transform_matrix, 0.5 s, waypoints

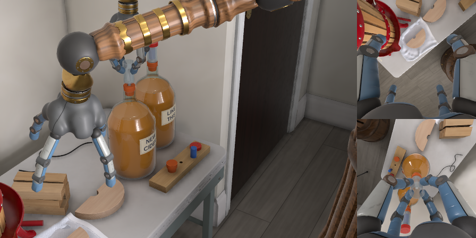R 531 -599 398, 3 3 -100, 59 -81 0, 30, tips 0 -24 178, 25 0 178, 1 25 178, -24 0 178. L 645 -92 417, 17 -17 -97, -55 -84 5, 195, tips 0 110 179, 110 0 179, 0 -110 179, -110 0 179. Camera 456 842 1084, -5 -85 -52, -100 5 1
right matrix: 0.805 0.592 0.033 0.531 0.592 -0.806 0.029 -0.599 0.044 -0.004 -0.999 0.398; gripper: 0.030; thumb: 0.000 -0.024 0.178; index: 0.025 0.000 0.178; middle: 0.001 0.025 0.178; ring: -0.024 0.000 0.178
left matrix: 0.819 -0.548 0.172 0.645 -0.524 -0.835 -0.166 -0.092 0.235 0.046 -0.971 0.417; gripper: 0.195; thumb: 0.000 0.110 0.179; index: 0.110 0.000 0.179; middle: 0.000 -0.110 0.179; ring: -0.110 0.000 0.179

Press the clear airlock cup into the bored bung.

right matrix: 0.805 0.592 0.032 0.529 0.592 -0.806 0.029 -0.597 0.043 -0.005 -0.999 0.373; gripper: 0.015; thumb: 0.000 0.005 0.160; index: -0.016 -0.001 0.149; middle: 0.002 -0.016 0.149; ring: 0.017 0.001 0.147
left matrix: 0.819 -0.548 0.172 0.645 -0.524 -0.835 -0.166 -0.091 0.235 0.046 -0.971 0.417
